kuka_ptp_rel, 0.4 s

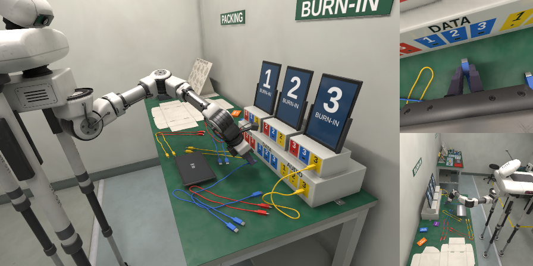R joints -35 100 103 108 -66 -67 -82, 807 -142 48, 49 0 -87, 0 -100 1, 14. Torso joints 599. Base. Camera 457 -784 546, 22 87 -45, 95 -29 -10

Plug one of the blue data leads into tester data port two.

PTP_REL {A1 -0.24, A2 -0.44, A3 0.20, A4 -0.84, A5 0.16, A6 0.50, A7 0.91}
GRIP(0.0)
